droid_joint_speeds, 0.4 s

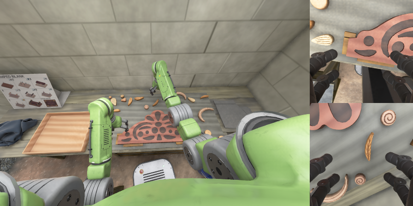R joints -5 17 51 37 130 134 87, 602 -153 160, -1 0 -100, 66 75 -1, 81, tips 18 -52 147, 18 45 147, -18 45 147, -18 -45 147. L joints -8 -49 85 80 113 156 -149, 371 159 179, 0 0 -100, 0 -100 0, 81, tips 18 52 147, 18 -45 147, -18 -45 147, -18 45 147. Torso joints 790. Base. Camera 103 -15 805, 55 -12 -83, -21 -98 0

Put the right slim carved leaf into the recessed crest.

[-0.04, 0.24, -0.25, -0.06, 0.08, -0.11, 0.33, 0.60, 0.000, 0.029, 0.000, 0.000, -0.035, 0.000, 0.000, -0.035, 0.000, 0.000, 0.035, 0.000, 0.01, 0.01, -0.02, -0.05, 0.15, -0.18, 0.15, 0.60, 0.000, -0.029, 0.000, 0.000, 0.035, 0.000, 0.000, 0.035, 0.000, 0.000, -0.035, 0.000, 0.005, 0.000, 0.000, 0.000]
